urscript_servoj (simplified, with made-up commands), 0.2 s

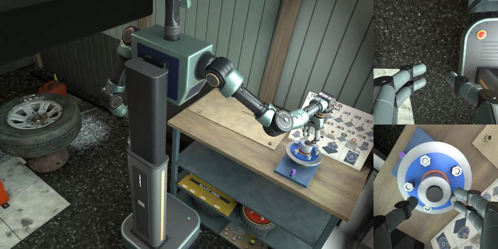R joints 16 55 73 53 -95 -56, 451 -599 1043, 0 0 -100, 74 67 1, 54, tips 0 -36 146, 12 35 147, -12 36 147. L joints -32 8 73 0 -41 90, 104 329 660, -2 12 -99, -8 -99 -12, 30, tips 0 24 145, 12 -23 147, -12 -23 147. Torso joints 886. Base. Camera -906 -781 2028, 64 45 -62, 61 -79 6
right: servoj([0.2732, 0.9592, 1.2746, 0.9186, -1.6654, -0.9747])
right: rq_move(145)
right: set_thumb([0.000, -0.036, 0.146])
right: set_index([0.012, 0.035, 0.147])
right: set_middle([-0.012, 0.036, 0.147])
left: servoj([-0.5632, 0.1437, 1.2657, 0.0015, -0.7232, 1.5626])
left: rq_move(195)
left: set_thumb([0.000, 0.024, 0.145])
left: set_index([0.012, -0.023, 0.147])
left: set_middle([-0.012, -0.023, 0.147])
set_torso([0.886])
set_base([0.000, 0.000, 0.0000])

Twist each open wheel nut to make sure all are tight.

right: servoj([0.3380, 0.9151, 1.2245, 0.8580, -1.6882, -1.2766])
right: rq_move(188)
right: set_thumb([0.000, -0.024, 0.146])
right: set_index([0.012, 0.023, 0.147])
right: set_middle([-0.012, 0.023, 0.147])
left: set_thumb([0.000, 0.024, 0.146])
set_base([0.000, 0.000, 0.0001])
